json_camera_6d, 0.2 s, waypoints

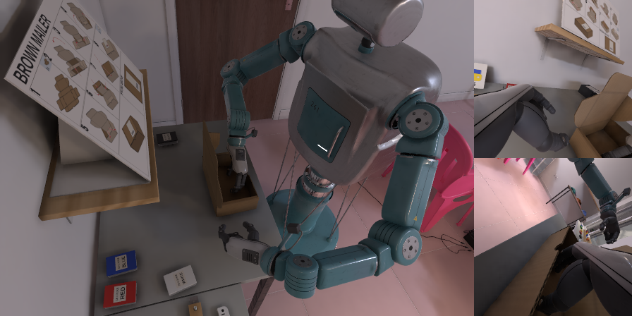R -17 83 1016, -34 71 62, 29 71 -65, 62, tips 14 8 125, 21 84 125, 4 85 126. L -5 184 755, -20 -30 93, 98 -8 18, 28, tips 15 -17 124, 15 -77 125, 6 -44 74. Base. Camera 822, 9 -67 -73
{"right": {"position": [-0.017, 0.083, 1.016], "rotation": [0.895, 0.039, 0.444, 0.289, 0.707, -0.645], "gripper": 0.062, "thumb": [0.014, 0.008, 0.125], "index": [0.021, 0.084, 0.125], "middle": [0.004, 0.085, 0.126]}, "left": {"position": [-0.005, 0.184, 0.755], "rotation": [-0.016, -0.950, -0.311, 0.980, -0.076, 0.182], "gripper": 0.028, "thumb": [0.015, -0.017, 0.124], "index": [0.015, -0.077, 0.125], "middle": [0.006, -0.044, 0.074]}, "base": [0.000, 0.000, 0.000]}

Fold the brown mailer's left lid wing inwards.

{"right": {"position": [-0.020, 0.089, 1.024], "rotation": [0.897, 0.033, 0.440, 0.293, 0.702, -0.649], "gripper": 0.054, "thumb": [0.016, 0.014, 0.124], "index": [0.021, 0.081, 0.125], "middle": [0.005, 0.083, 0.125]}, "left": {"position": [-0.006, 0.185, 0.755], "rotation": [-0.017, -0.950, -0.311, 0.980, -0.077, 0.182], "gripper": 0.031, "thumb": [0.015, -0.014, 0.125], "index": [0.016, -0.080, 0.126], "middle": [0.006, -0.044, 0.078]}, "base": [0.000, 0.000, 0.000]}
